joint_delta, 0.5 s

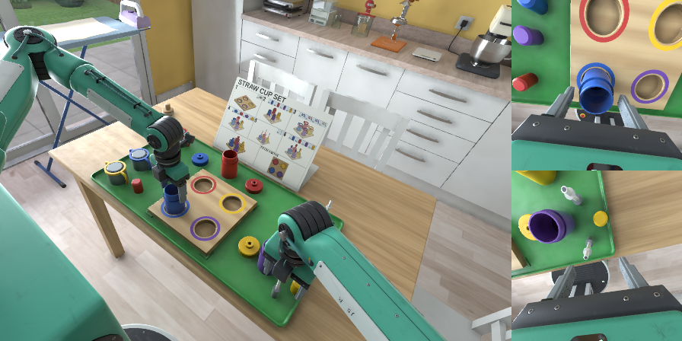R joints 100 62 -97 131 -85 88 -110, 430 -258 139, 0 0 -100, -3 -100 0, 76. L joints 112 40 -117 123 98 -71 75, 468 157 103, 0 0 -100, -3 -100 0, 76. Torso joints 513. Base. Camera 131 -329 721, 63 39 -67, 60 -80 10

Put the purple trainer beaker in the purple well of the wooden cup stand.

R506454509463515505509500 L530499515478545476471499 T498 B500500500
